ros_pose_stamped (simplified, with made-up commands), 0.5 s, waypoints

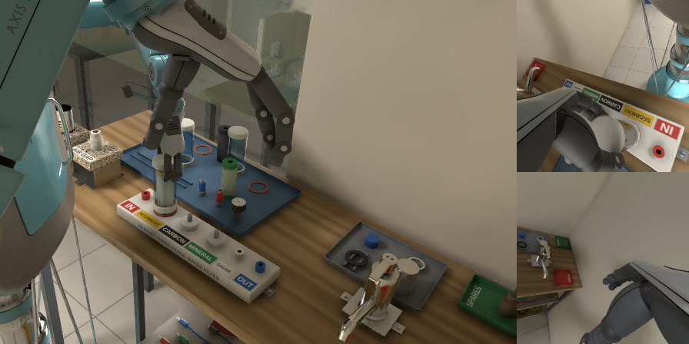R 418 -302 544, 0 0 -100, 100 -1 0, 96, tips 15 -12 123, 21 106 124, 4 106 125. L 299 252 164, -15 33 -93, -40 84 36, 54, tips 15 -13 124, 24 -82 125, 6 -82 125. Base. Camera 425 -706 771, 8 84 -53, 99 -3 10
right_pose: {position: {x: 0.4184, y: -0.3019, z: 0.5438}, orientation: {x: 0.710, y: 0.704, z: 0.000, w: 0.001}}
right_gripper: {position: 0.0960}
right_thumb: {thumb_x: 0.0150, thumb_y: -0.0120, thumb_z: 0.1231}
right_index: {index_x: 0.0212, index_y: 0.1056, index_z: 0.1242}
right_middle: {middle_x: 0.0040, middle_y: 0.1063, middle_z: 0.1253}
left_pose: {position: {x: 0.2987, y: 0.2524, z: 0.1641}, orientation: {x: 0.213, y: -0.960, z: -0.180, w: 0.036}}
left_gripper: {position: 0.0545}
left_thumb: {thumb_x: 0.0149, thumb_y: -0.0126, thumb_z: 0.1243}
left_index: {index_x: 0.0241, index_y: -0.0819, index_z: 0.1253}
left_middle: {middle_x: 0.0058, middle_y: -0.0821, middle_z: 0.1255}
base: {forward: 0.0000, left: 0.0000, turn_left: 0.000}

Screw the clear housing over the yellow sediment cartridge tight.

right_pose: {position: {x: 0.4181, y: -0.3020, z: 0.5438}, orientation: {x: 0.710, y: 0.704, z: 0.000, w: 0.001}}
left_pose: {position: {x: 0.2967, y: 0.2527, z: 0.1637}, orientation: {x: -0.326, y: -0.926, z: -0.179, w: -0.064}}
left_gripper: {position: 0.0386}
left_thumb: {thumb_x: 0.0167, thumb_y: -0.0431, thumb_z: 0.1174}
left_index: {index_x: 0.0221, index_y: -0.0637, index_z: 0.1233}
left_middle: {middle_x: 0.0056, middle_y: -0.0645, middle_z: 0.1213}
base: {forward: 0.0000, left: -0.0001, turn_left: 0.000}
